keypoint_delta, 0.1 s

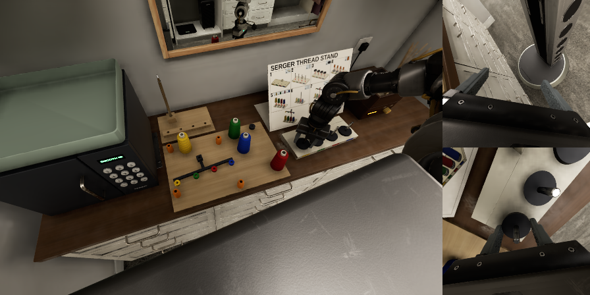R 358 664 455, 0 100 0, 91 0 -41, 56. L -214 710 -78, 65 75 17, -39 51 -77, 110. Base. Head -22 57. Camera 1620, 0 84 54, 100 0 0

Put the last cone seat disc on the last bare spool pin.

R500517500509500496491501504 L500500500 B500500500 E501500
